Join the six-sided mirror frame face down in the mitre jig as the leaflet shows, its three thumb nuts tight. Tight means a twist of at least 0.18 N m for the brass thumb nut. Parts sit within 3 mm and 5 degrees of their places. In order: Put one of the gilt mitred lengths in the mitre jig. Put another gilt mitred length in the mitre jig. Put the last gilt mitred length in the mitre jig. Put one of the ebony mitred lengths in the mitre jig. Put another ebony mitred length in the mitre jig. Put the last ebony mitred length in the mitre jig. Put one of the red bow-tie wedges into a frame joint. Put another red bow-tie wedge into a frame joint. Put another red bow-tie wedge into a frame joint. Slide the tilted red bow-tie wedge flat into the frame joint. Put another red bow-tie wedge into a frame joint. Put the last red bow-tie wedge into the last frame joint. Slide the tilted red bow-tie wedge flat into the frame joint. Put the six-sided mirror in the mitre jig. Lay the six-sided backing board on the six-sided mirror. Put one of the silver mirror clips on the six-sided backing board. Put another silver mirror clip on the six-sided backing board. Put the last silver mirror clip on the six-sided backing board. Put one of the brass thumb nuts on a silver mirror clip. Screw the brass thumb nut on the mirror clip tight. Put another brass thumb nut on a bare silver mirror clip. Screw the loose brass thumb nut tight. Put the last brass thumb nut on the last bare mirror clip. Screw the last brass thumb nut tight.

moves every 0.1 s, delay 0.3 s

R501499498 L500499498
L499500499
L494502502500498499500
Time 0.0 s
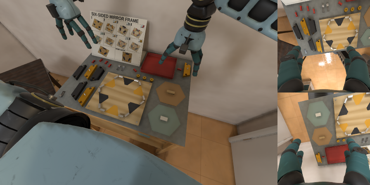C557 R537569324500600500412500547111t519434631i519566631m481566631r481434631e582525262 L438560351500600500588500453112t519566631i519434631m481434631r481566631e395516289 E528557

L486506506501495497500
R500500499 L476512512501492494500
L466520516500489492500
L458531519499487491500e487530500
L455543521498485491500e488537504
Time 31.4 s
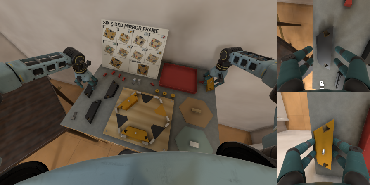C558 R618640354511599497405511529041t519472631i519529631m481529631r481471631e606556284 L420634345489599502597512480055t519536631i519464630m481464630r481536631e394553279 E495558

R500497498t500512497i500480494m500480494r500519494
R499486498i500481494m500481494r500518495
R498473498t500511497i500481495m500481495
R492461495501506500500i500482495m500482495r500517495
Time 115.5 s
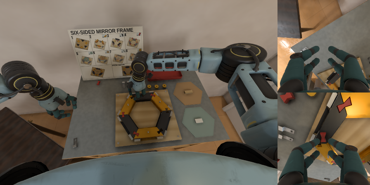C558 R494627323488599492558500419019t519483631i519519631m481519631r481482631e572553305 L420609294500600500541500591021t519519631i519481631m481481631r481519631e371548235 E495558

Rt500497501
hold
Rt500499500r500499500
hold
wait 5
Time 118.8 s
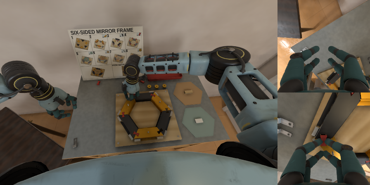C558 R487631322488599491559500419003t519490631i519510631m481504630r481494630e564556306 L420609294500600500541500591021t519519631i519481631m481481631r481519631e371548235 E495558

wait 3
R501500499
R500501499499500500500
R500502499
R500502500
R501502499
R501501499
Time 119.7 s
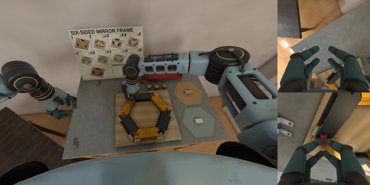C558 R486631322488599491559500419003t519490631i519510631m481504630r481494630e564557306 L420609294500600500541500591021t519519631i519481631m481481631r481519631e371548235 E495558

hold
hold
Rt500510496i500483492m500487493r500514493 L504503512499508500500
Rt500503499i500494498m500495498r500505498 L506507526498516500500
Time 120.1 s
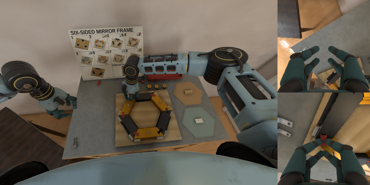C558 R486632322488599490559499419003t519490631i519510631m481504630r481494630e564557306 L420609294500600500541500591021t519519631i519481631m481481631r481519631e371548235 E495558

Rt500499500i500501500m500501500r500499500 L510511543497527500500
R501499500t500497500i500503500m500503500r500497500 L512514554497534500500
Rt500495500i500505500m500505500r500495500 L513516560496539499500
R501498499t500494500i500505499m500509500r500493500 L514516562496540499500
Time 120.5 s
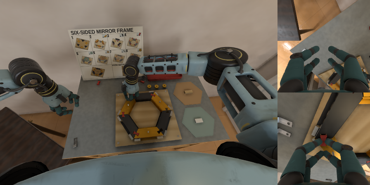C558 R486632322489599491559499419004t519489631i519510632m481505631r481493630e564557306 L421611299500600498551502586021t519519631i519481631m481481631r481519631e372548240 E495558

R501496499t500496500 L514516563497541498500e534506559
R502493499t500499500 L514516563497541497500e539506556
R503486503500503500500m500503500r500497500 L514517563497541497500
R505480509500509499500t500498500i500503500m500505500r500495500e503488501 L514518562497540496500
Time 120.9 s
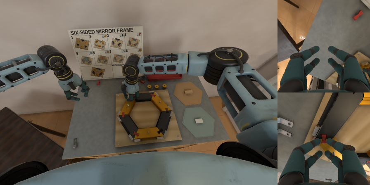C558 R486631322489599491559499419015t519484631i519515631m481511631r481488631e564557306 L424616319499600492583505555021t519519631i519481631m481481631r481519631e379550259 E495558

R511482525500524498500e503489501 L512524554498535497500
R518489541501538497500e505490500 L510530543499528497500
R522495551501548498500 L506533527500519498500
R524498555502552498500 L504531514
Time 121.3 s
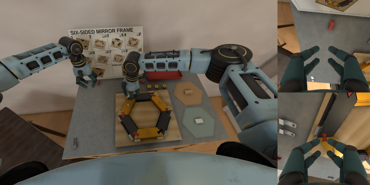C558 R487627324488599491553499415018t519483631i519518631m481517631r481483631e564555306 L429623341499599487599502511021t519519631i519481631m481481631r481519631e393553278 E495558

R524499556502554500500 L501521504
R523502555502553500500 L500510500
R520510548502547501500e491506500
R517520539502537502500e489510500
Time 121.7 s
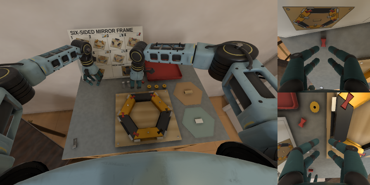C558 R494625341488599499501499400021t519481631i519519631m481519631r481481631e566553305 L431633350499599485600500490021t519519631i519481631m481481631r481519631e407559287 E495558

R511525524502524502500
R506524512501513501500
R502517503
R501510500
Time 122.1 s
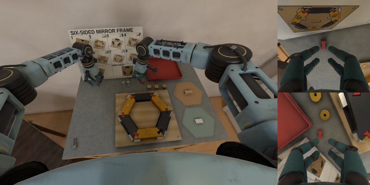C558 R500629358488599506451499413021t519481631i519519631m481519631r481481631e564554306 L431635350499599486599500490021t519519631i519481631m481481631r481519631e408560287 E495558

hold
hold
hold
hold
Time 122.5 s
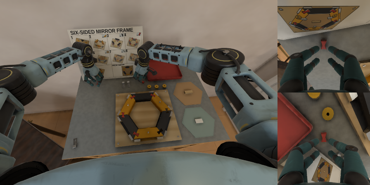C558 R501635360488599507444499417021t519481631i519519631m481519631r481481631e562558305 L431635350499599486599500490021t519519631i519481631m481481631r481519631e408560287 E495558

R500500498
hold
R501500499
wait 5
R500499498
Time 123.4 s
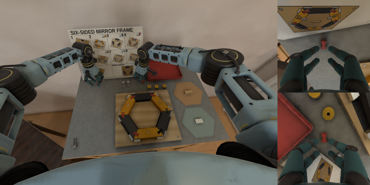C558 R501635360488599507445500417021t519481631i519519631m481519631r481481631e562558305 L431635350499599486599500490021t519519631i519481631m481481631r481519631e408560287 E495558

L500499498
R500499498
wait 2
R500502499
R500505499
R499508499
R500510498
R500509498
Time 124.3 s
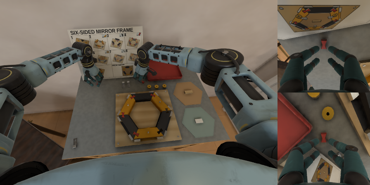C558 R501635360488599507445500417021t519481631i519519631m481519631r481481631e562558305 L430635350499599486599500490021t519519631i519481631m481481631r481519631e407560287 E495558

R501507499t500505500i500495500m500495500r500504500
R501505499
R501504499t500505500
Rt500505500i500495500m500495500r500504500
